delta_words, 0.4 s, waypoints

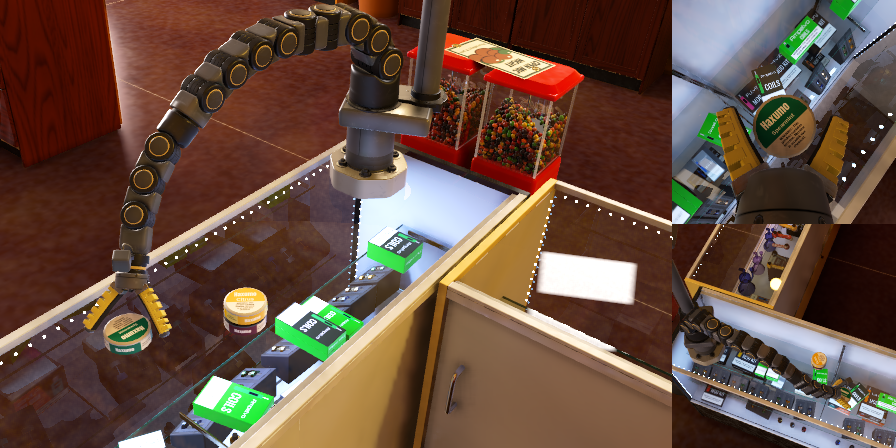R -287 761 805, -3 75 -66, -100 0 5, 78. Camera 787, 2 57 82, 100 -4 0

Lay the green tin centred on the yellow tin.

R down 5 tipaway 0 close 1
